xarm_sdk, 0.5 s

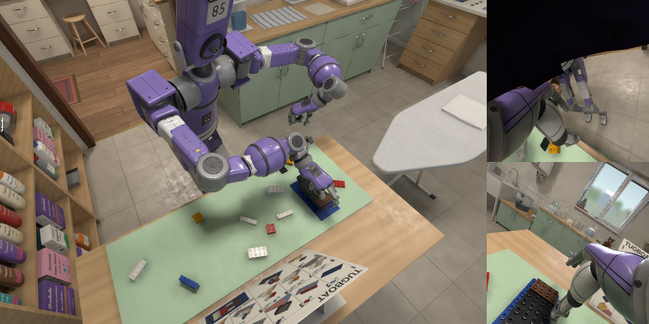R 609 64 976, 31 3 -95, 94 -12 30, 91, tips 15 -6 125, 24 97 127, 6 102 126, -10 40 66. L 330 282 1000, 0 0 -100, 79 62 0, 29, tips 16 -16 124, 15 -77 126, 7 -43 74, -10 -40 66. Base. Camera 733 -429 1729, -45 42 -79, 71 71 -3
right.set_servo_cartesian([609.3, 64.4, 976.2, 162.3, -3.6, 83.7])
right.set_gripper_position(803)
right.move_thumb(15.5, -6.2, 124.6)
right.move_index(23.5, 96.9, 126.9)
right.move_middle(6.4, 102.2, 125.6)
right.move_ring(-10.3, 40.4, 66.3)
left.set_servo_cartesian([329.9, 281.7, 1000.2, 180.0, 0.0, 128.0])
left.set_gripper_position(260)
left.move_thumb(15.6, -16.0, 124.4)
left.move_index(15.2, -77.5, 125.7)
left.move_middle(6.7, -43.3, 73.6)
left.move_ring(-10.2, -40.3, 65.7)
base.move(0.0, 0.0, 0.0)

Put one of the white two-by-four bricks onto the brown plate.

right.set_servo_cartesian([592.4, -33.7, 960.1, 168.5, -2.4, 102.9])
right.set_gripper_position(769)
right.move_thumb(15.3, -5.0, 125.1)
right.move_index(23.8, 98.9, 125.6)
right.move_middle(6.4, 98.2, 125.6)
right.move_ring(-10.3, 40.2, 67.0)
left.set_servo_cartesian([329.9, 281.5, 999.8, 180.0, -0.1, 127.9])
left.move_thumb(15.7, -15.3, 124.4)
left.move_index(15.2, -76.9, 125.6)
left.move_middle(6.7, -43.3, 73.7)
left.move_ring(-10.2, -40.3, 65.8)
